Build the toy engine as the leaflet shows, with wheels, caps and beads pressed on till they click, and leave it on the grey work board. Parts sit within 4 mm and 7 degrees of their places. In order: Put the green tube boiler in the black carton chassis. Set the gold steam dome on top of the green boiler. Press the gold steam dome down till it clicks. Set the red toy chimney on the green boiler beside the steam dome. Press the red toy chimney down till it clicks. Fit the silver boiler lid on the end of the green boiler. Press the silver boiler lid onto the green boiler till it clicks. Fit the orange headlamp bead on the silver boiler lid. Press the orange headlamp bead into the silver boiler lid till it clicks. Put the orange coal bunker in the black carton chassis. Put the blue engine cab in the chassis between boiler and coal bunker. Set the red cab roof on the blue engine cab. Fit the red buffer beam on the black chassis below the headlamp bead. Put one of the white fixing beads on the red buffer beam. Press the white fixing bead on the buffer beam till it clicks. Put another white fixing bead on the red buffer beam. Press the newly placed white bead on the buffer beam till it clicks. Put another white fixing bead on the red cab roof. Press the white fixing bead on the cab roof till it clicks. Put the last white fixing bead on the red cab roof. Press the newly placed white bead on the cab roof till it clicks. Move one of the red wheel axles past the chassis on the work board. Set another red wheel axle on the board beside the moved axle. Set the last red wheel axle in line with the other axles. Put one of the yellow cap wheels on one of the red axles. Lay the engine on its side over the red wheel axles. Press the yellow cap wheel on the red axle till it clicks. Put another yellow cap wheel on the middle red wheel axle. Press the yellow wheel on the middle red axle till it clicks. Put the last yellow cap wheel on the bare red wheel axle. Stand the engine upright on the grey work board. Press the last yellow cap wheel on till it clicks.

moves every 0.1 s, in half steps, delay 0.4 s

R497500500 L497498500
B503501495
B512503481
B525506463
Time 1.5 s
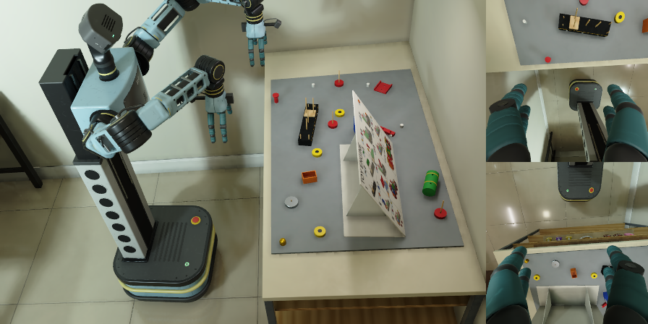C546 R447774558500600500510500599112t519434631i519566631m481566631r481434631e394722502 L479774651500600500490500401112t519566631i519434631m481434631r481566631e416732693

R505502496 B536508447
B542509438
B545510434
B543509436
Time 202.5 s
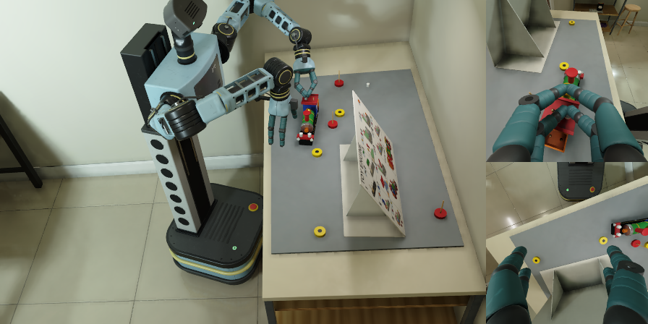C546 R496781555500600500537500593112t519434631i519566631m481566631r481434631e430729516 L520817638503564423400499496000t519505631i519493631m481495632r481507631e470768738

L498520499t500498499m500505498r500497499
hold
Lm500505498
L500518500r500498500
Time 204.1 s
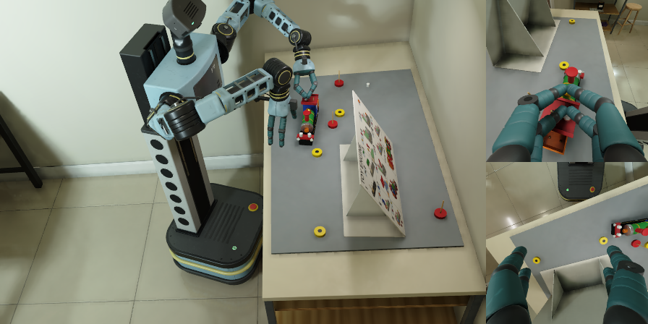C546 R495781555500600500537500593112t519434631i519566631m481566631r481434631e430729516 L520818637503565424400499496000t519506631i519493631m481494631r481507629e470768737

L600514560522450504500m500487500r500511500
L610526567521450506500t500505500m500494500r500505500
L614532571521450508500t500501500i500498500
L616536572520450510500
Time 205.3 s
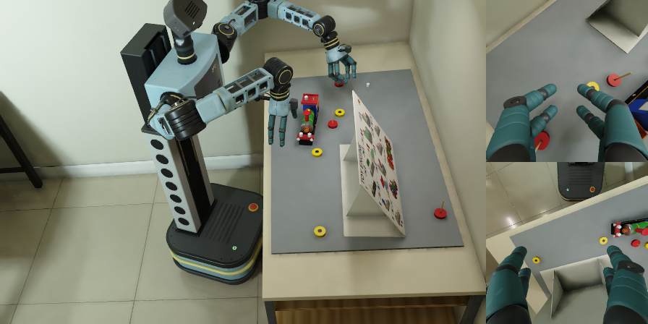C546 R496781555500600500536500593112t519434631i519566631m481566631r481434631e429729516 L563824664534585459425498434029t519522631i519477631m481478631r481523631e482773731

L562544537510462513500
L540534523508470509500
L520520513506482505500
hold
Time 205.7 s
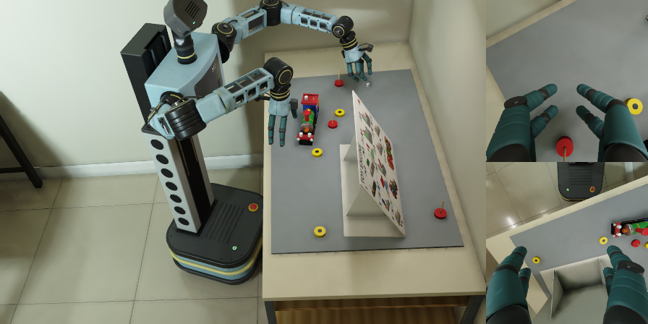C546 R496781555500600500537500593112t519434631i519566631m481566631r481434631e429729516 L581832676535591476446498416027t519521631i519478631m481478631r481522631e493778722

L500502503503496500500
hold
hold
hold
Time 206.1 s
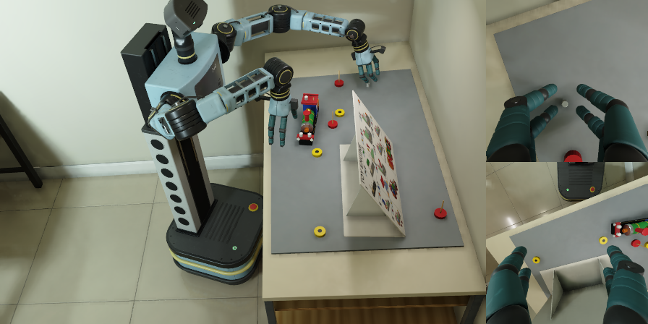C546 R496781555500600500537500593112t519434631i519566631m481566631r481434631e429729516 L590839681532594486463499407027t519521631i519478631m481478631r481522631e500780713

hold
L497498498
hold
hold
L498508499
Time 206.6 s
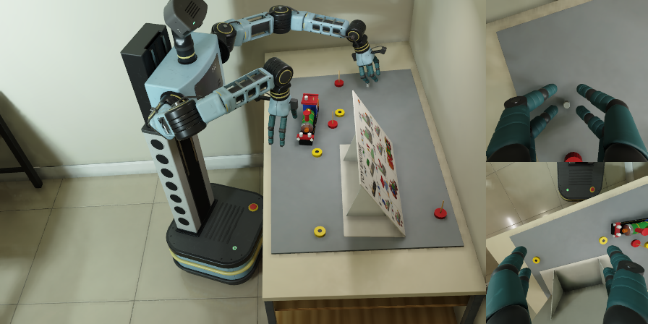C546 R496781555500600500537500593112t519434631i519566631m481566631r481434631e429729516 L590839681532594488464500407027t519521631i519478631m481478631r481522631e500780713

L499518502
L499532502
L499540502t500495500i500506500m500505500r500496500
L497536500
L497526498t500495500m500505500r500496500
L497514498t500495500i500506500m500505500r500496500
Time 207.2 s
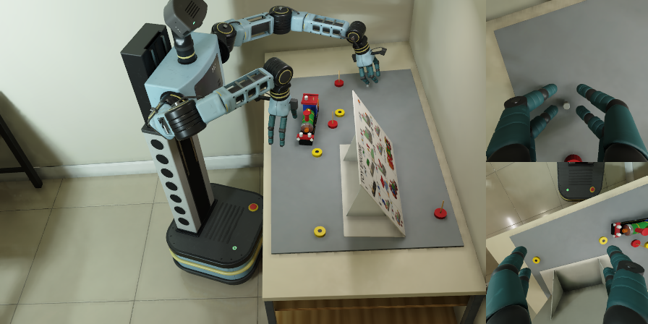C546 R496781555500600500537500593112t519434631i519566631m481566631r481434631e429729516 L590841681532594488464500407027t519521631i519478631m481478631r481522631e500781712

Lt500495500i500506500m500505500r500496500
Lt500495500i500506500m500505500r500496500
Lt500495500i500506500m500505500r500496500
Lt500495500i500506500m500505500r500496500
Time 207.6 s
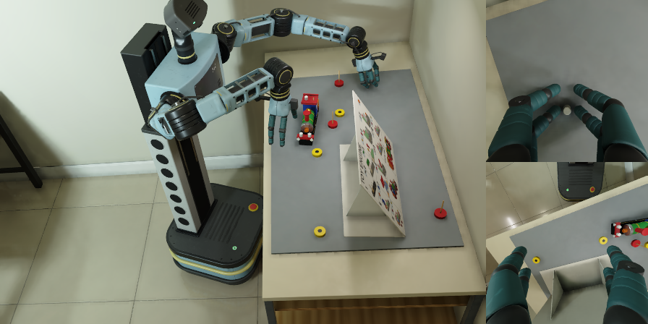C546 R496781555500600500537500593112t519434631i519566631m481566631r481434631e429729516 L590847682532594488464500407017t519516631i519483631m481483631r481518631e500783711

Lt500495500i500506500m500505500r500496500
Lt500495500i500505500m500501500r500501500
L498500499t500498499i500504498m500505498r500496499
Lt500496497i500508495m500510495r500491496
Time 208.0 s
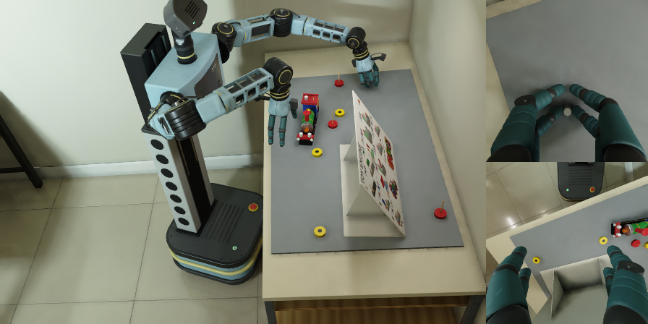C546 R495781555500600500537500593112t519434631i519566631m481566631r481434631e429729516 L590847682532594488464500407004t519510631i519490631m481487631r481514631e500783711

Lt500499498i500504497m500506497r500494498
Lr500495498
hold
L497496500
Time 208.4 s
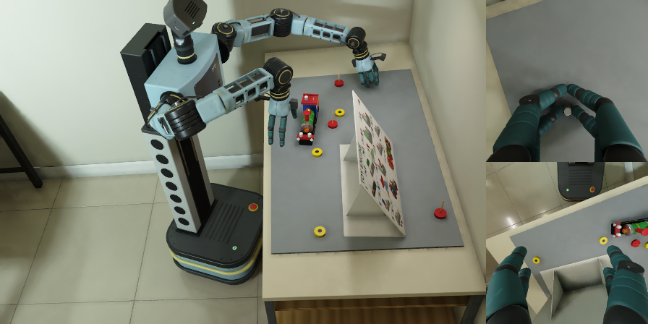C546 R495781555500600500537500593112t519434631i519566631m481566631r481434631e429729516 L590847682532594488464500407000t519507631i519494632m481488631r481514631e500783711

L497488500
L494474498
L489452494500504500500
L478434486500508500500
L460420473500516500500
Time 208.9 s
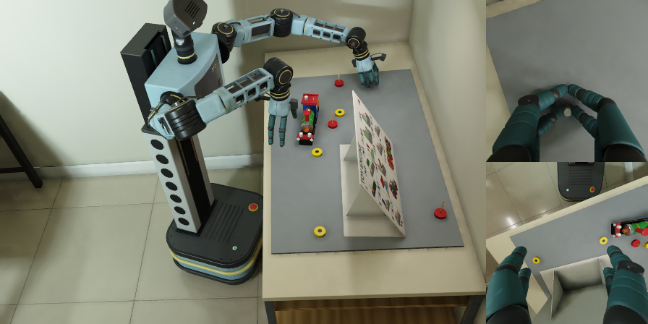C546 R495781555500600500537500593112t519434631i519566631m481566631r481434631e429729516 L590847682532594488464500407000t519508630i519494630m481488631r481514631e500783711

L442418457500522500500
L424420445500526500500
L411428436500526500500
L403436430499526502500
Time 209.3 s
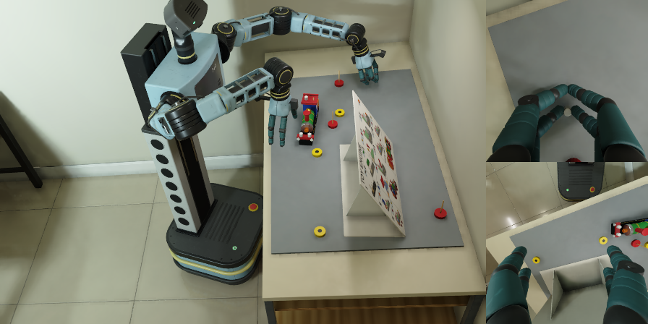C546 R496781555500600500537500593112t519434631i519566631m481566631r481434631e429729516 L589841681532594487463500407000t519508630i519494630m481488631r481514631e499781713

L396442425499526502500
L393448422500528503500
L390452420500528503500
L388456419500528503500
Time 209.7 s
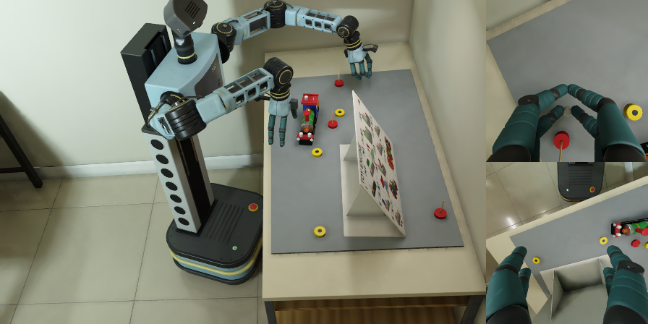C546 R496781555500600500537500593112t519434631i519566631m481566631r481434631e429729516 L579829673531594484451501413000t519508630i519494630m481488631r481514631e495777720

L388460419499528502500
L390466420499528502500
L392474421499530502500e506492495
L393484422499530502500e511494488
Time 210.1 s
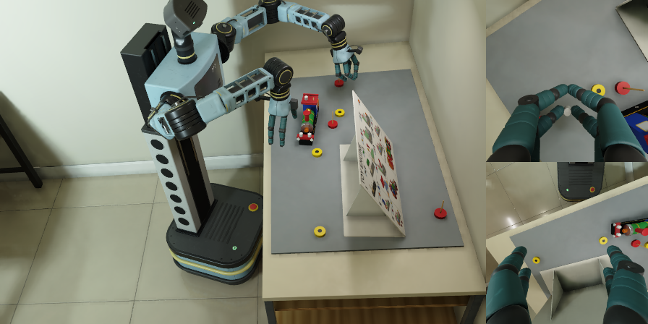C546 R496781555500600500537500593112t519434631i519566631m481566631r481434631e430729516 L562820661528594480439501421000t519508630i519494630m481488631r481514631e491774724

L403496430500530503500e515496486
L417512440500528503500
L440520457499522502500
L460522473499516502500
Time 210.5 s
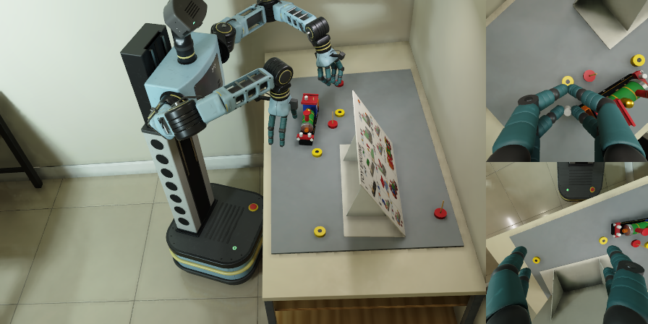C546 R495781555500600500537500593112t519434631i519566631m481566631r481434631e430729516 L545814648524594476427501431000t519508630i519494630m481488631r481514631e490773725

L478518486
hold
hold
hold
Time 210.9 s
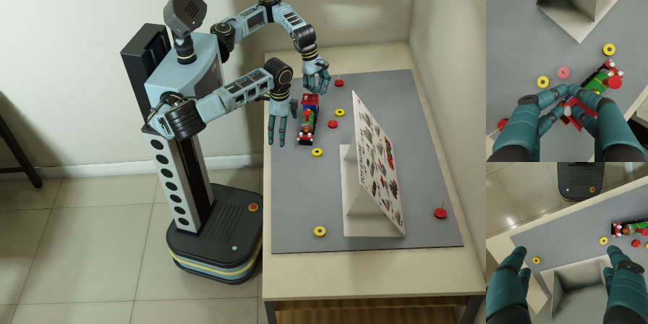C546 R495781555500600500537500593112t519434631i519566631m481566631r481434631e430729516 L531815637520594472418501443000t519508630i519494630m481488631r481514631e492773723

hold
hold
hold
hold
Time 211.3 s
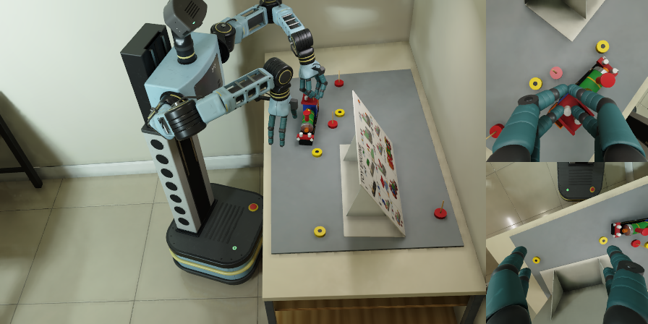C546 R495781555500600500536500593112t519434631i519566631m481566631r481434631e430729516 L529817635518594471416500446000t519508630i519494630m481488631r481514631e492774723

hold
hold
L499498502
hold
hold
L498500503
L498506503
L499514502
L497516500
L497516500
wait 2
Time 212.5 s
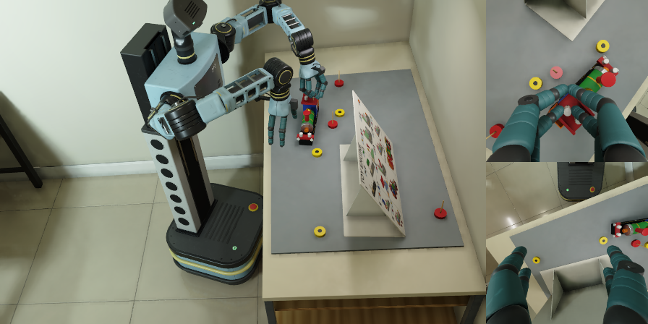C546 R495781555500600500537500593112t519434631i519566631m481566631r481434631e429729516 L529818636518594471416500446000t519508630i519494630m481488631r481514631e492774723

hold
hold
hold
Lt500499500i500502499m500504499r500496499
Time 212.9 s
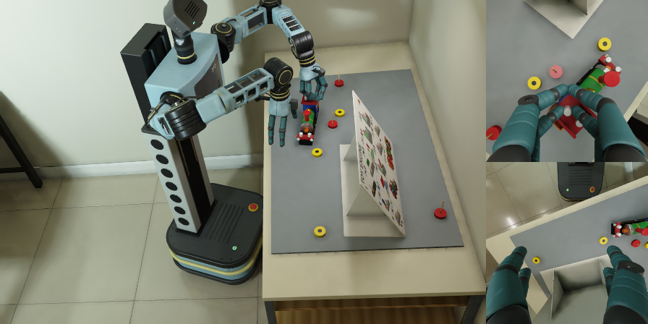C546 R496781555500600500537500593112t519434631i519566631m481566631r481434631e429729516 L529820636518594471416500446000t519508630i519494630m481488631r481514631e492774723

Lt500503500i500496500m500500499r500499499
Lt500508501i500491501m500496500r500502500
Lt500509501i500489501m500495500r500503500
Lm500495500r500503500
Li500495500m500497500
hold
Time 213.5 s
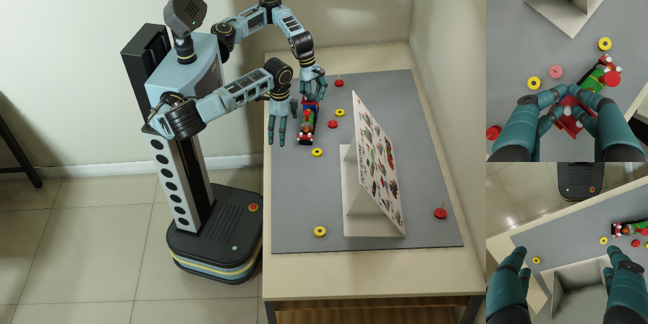C546 R495781555500600500537500593112t519434631i519566631m481566631r481434631e429729516 L529821636518594471416500446000t519509630i519493630m481488631r481514631e492774723

hold
hold
hold
L498492499
L498484499t500494499i500505500m500504500r500496500
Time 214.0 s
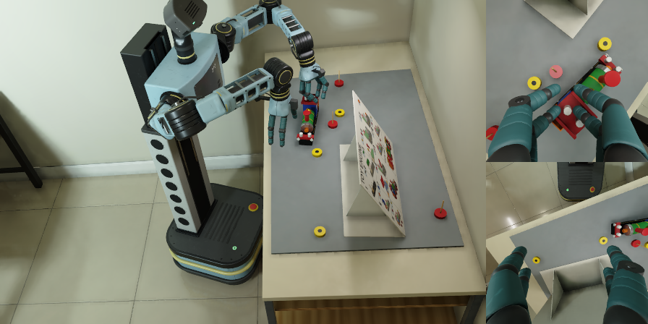C546 R495781555500600500537500593112t519434631i519566631m481566631r481434631e430729516 L529821636518594471416500446018t519517631i519483631m481483631r481517631e492774723

L498480499501502498500
L497482500t500494500m500504500r500496500
L496488499t500495500i500505500m500504500r500495500
Lt500496500i500505500m500504500
L497496500t500495500i500505500m500504500r500496500
Lt500495500i500505500m500504500r500495500
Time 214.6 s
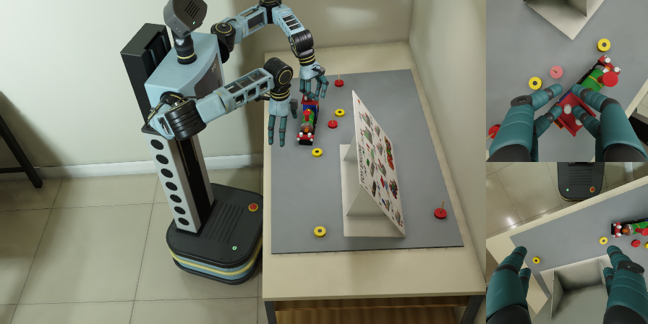C546 R495781555500600500537500593112t519434631i519566631m481566631r481434631e430729516 L529818636518594471415500447010t519512631i519486631m481485631r481514631e492774723

Li500505500m500504500
Lm500504500r500495500
L498502499m500504500r500496500
L498506499t500497499i500505498m500502499r500497499
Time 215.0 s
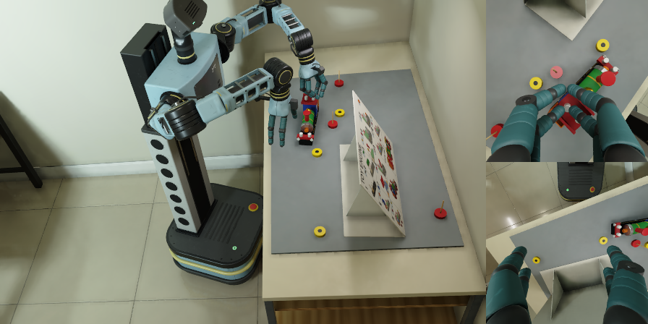C546 R495781555500600500537500593112t519434631i519566631m481566631r481434631e429729516 L529817636519594472415501447000t519507631i519491631m481490631r481510631e492774723

L498512499t500495498i500507497m500505498r500495498
L498516499
L498520499i500507497r500496498
L500522500
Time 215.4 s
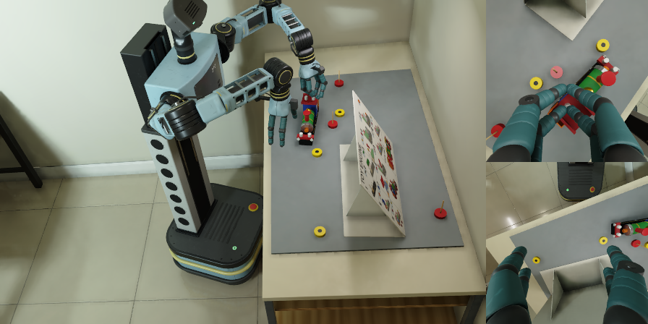C546 R495781555500600500537500593112t519434631i519566631m481566631r481434631e429729516 L529818636519594472415501447000t519506632i519493632m481493631r481506631e492774723

L503526500
L504526501t500496498
Li500506497m500504498r500498500
hold
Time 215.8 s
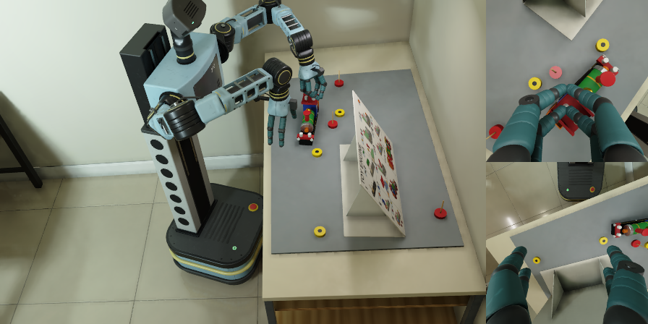C546 R495781555500600500537500593112t519434631i519566631m481566631r481434631e430729516 L528818635519594472415501447000t519505632i519493632m481493631r481505630e492774723

hold
Lt500497498r500499501
Lm500504499
Li500505497
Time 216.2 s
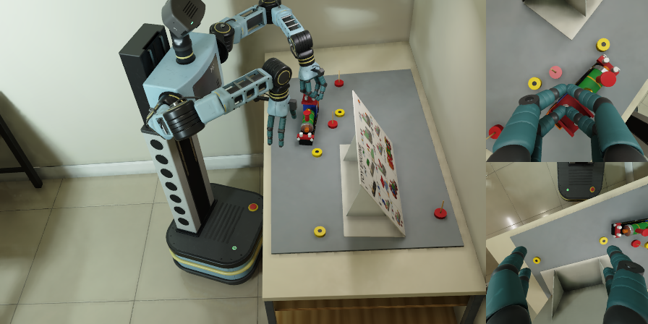C546 R495781555500600500537500593112t519434631i519566631m481566631r481434631e430729516 L528819635519594472415501447000t519505631i519493632m481492630r481504628e493774722

hold
Lt500497499
L502518501i500505498
L502510501m500503499r500500501
L502494504498498499500
L505470506497496498500
L513444520494490495500t500501500i500502499m500501500r500503502
L518424539490484493500t500513501i500489501m500489502r500513503
L530422563487476490500t500526501i500475501m500476502r500525502
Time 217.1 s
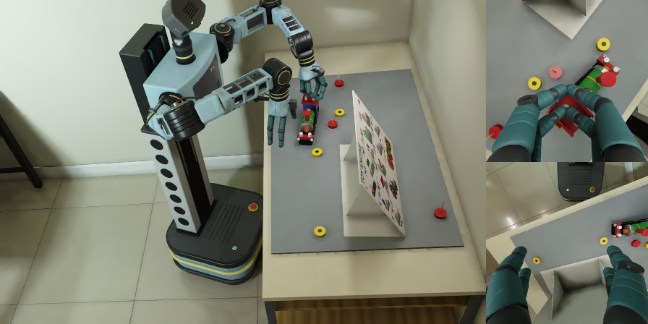C546 R495781555500600500537500593112t519434631i519566631m481566631r481434631e430729516 L528819635518594472415501447000t519506631i519493631m481492630r481504628e493775722

L544432585486470489500t500528500i500472500m500473501r500527501
L556450605486466489500t500519499m500480500
L565468616487464488500i500489499m500490499
L569486622486462485500i500496499
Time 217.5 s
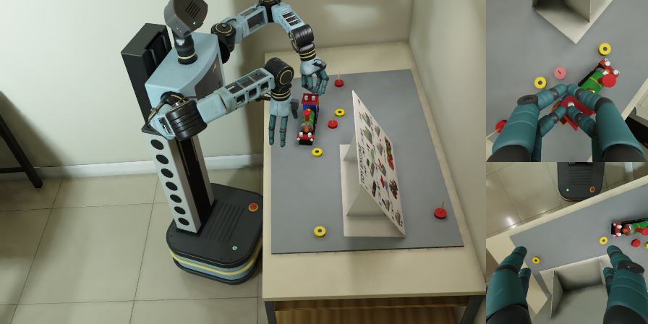C546 R496781555500600500536500593112t519434631i519566631m481566631r481434631e430729516 L531812638521593471418501443000t519508631i519492631m481491630r481508630e491773724

L569504624488462483500i500499500r500501500
L568524623488464483500t500499500
L564546618489466484500i500501500e439492524
L558568606492468484500m500501500
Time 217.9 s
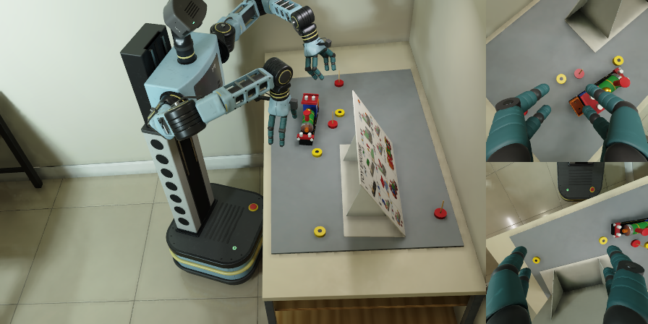C546 R495781555500600500537500593112t519434631i519566631m481566631r481434631e429729516 L539803653532589468429500429053t519535631i519466631m481466632r481533631e479769733

L550590590494470485500t500499500
L539606572495474486500
L526618552496478489500
L516614535496484492500
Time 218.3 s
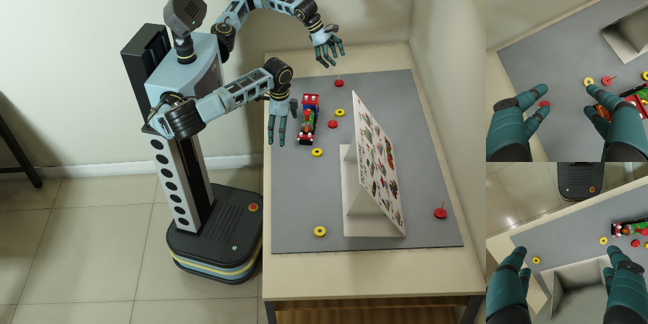C546 R495781555500600500537500593112t519434631i519566631m481566631r481434631e430729516 L551806673546583469445499416054t519535631i519465631m481465631r481535631e467766738

L507602518498488493500
L501582508
L499558502500496497500
L498534499
